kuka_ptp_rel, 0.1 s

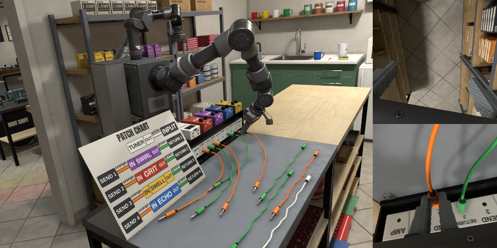R joints -36 130 -20 113 -9 40 26, 337 -455 65, -15 51 -85, -96 -29 0, 13. L joints 148 18 -138 79 -84 56 130, 528 285 404, 0 0 -100, 0 100 0, 110. Torso joints 711. Base. Camera -679 -1401 576, 55 77 -31, 79 -60 -9

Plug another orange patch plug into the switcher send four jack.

R: PTP_REL {A1 -0.09, A2 0.08, A3 0.46, A4 0.73, A5 -0.04, A6 -0.71, A7 0.46}
R: GRIP(0.0)
